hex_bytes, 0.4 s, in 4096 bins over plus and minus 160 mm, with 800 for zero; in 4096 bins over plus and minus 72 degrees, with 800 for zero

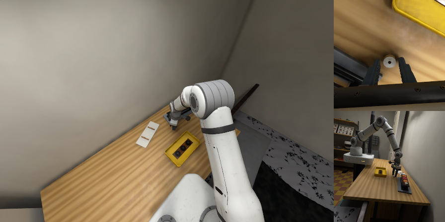R 58 725 455, 0 100 -1, -28 -1 -96, 36. Base. Head 45 50. Camera 1633, 0 77 64, 100 0 0

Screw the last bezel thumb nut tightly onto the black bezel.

8057F9823800800800D3C800800800800800
